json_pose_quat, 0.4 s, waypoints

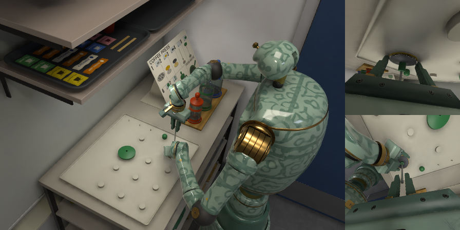R 404 70 185, 0 -1 -100, 99 -13 0, 14. L 402 67 22, 36 -55 -76, 84 54 1, 72. Base. Camera 5 1010 1165, 30 -68 -66, -89 -46 6
{"right": {"position": [0.404, 0.070, 0.185], "rotation": [0.004, 0.753, 0.659, -0.001], "gripper": 0.014}, "left": {"position": [0.402, 0.067, 0.022], "rotation": [0.308, 0.451, 0.821, -0.166], "gripper": 0.072}, "base": [0.000, 0.000, 0.000]}

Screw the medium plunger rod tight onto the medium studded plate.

{"right": {"position": [0.405, 0.070, 0.185], "rotation": [0.003, 0.500, 0.866, 0.001], "gripper": 0.000}, "left": {"position": [0.402, 0.066, 0.021], "rotation": [0.307, 0.451, 0.821, -0.165], "gripper": 0.069}}
